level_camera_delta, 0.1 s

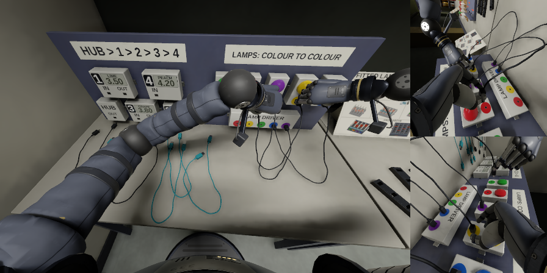R 372 296 441, 6 67 74, -100 0 7, 17, tips 15 24 124, 15 69 125, 6 42 72, -10 41 65, -22 39 59. L 178 280 373, 6 67 74, -100 0 7, 4, tips 16 -32 124, 17 -58 126, 7 -45 63, -10 -43 56, -22 -42 51. Base. Head 0 48. Camera 1331, 0 74 67, 100 0 0

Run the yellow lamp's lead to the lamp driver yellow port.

R521483468500500500501t500500500i500500500m500501501r500500500l500500500 L517537524500500500496t501484495i502517494m500501500r500501500l501501500 B500500500
